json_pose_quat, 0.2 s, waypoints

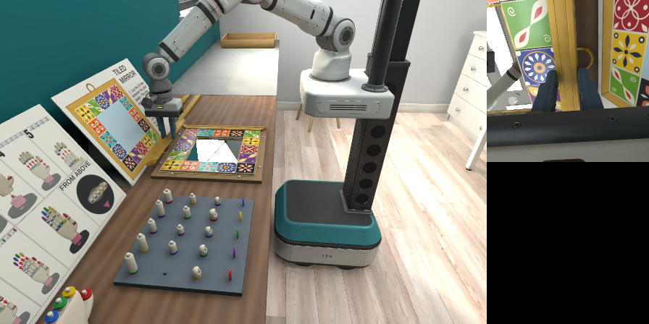R 621 382 64, -1 0 -100, 100 -2 -1, 24. Base. Camera 262 1230 502, 11 -84 -53, -99 -11 -3
{"arm": {"position": [0.621, 0.382, 0.064], "rotation": [0.003, -0.715, -0.699, 0.005], "gripper": 0.024}, "base": [0.000, 0.000, 0.000]}

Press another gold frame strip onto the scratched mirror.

{"arm": {"position": [0.621, 0.382, 0.050], "rotation": [0.003, -0.711, -0.703, 0.003], "gripper": 0.013}}
